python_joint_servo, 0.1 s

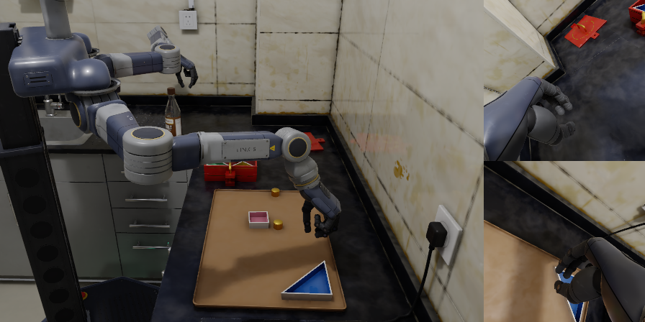R joints 75 89 -94 66 79 -64 28, 507 -553 111, -18 12 -98, 81 -54 -21, 9, tips 15 35 124, 24 59 125, 6 59 125, -10 40 66, -22 39 60. L joints 11 92 83 68 -52 -104 -97, 514 480 202, 0 0 -100, -90 43 0, 18, tips 15 -31 124, 23 -64 126, 6 -64 125, -10 -40 66, -21 -39 60. Torso joints 546. Base. Camera 26 -1188 684, 37 81 -45, 91 -41 0
right.servo_j([1.302, 1.550, -1.642, 1.157, 1.381, -1.109, 0.495])
right.gripper.move(0.009)
right.move_thumb(0.015, 0.035, 0.124)
right.move_index(0.024, 0.059, 0.125)
right.move_middle(0.006, 0.059, 0.125)
right.move_ring(-0.010, 0.040, 0.066)
right.move_little(-0.022, 0.039, 0.060)
left.servo_j([0.189, 1.600, 1.449, 1.191, -0.907, -1.823, -1.700])
left.gripper.move(0.018)
left.move_thumb(0.015, -0.031, 0.124)
left.move_index(0.023, -0.064, 0.126)
left.move_middle(0.006, -0.064, 0.125)
left.move_ring(-0.010, -0.040, 0.066)
left.move_little(-0.021, -0.039, 0.060)
torso.move(0.546)
base.move(0.000, 0.000, 0.000)

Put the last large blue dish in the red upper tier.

right.servo_j([1.284, 1.498, -1.591, 0.929, 1.436, -1.084, 0.195])
right.move_index(0.024, 0.058, 0.125)
right.move_little(-0.021, 0.039, 0.060)
left.servo_j([0.188, 1.596, 1.452, 1.191, -0.904, -1.818, -1.702])
torso.move(0.548)
